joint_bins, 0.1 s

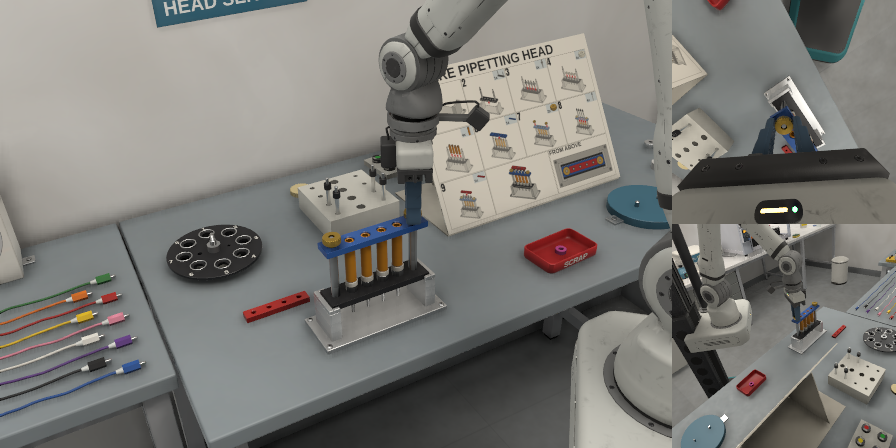R joints 29 12 125 0 43 136, 410 -191 172, 0 0 -100, -26 97 0, 25. Torso joints 484. Base. Camera 234 622 665, 29 -80 -52, -95 -31 -6

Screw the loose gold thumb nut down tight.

128 128 128 128 128 164 92 128 128 128 128
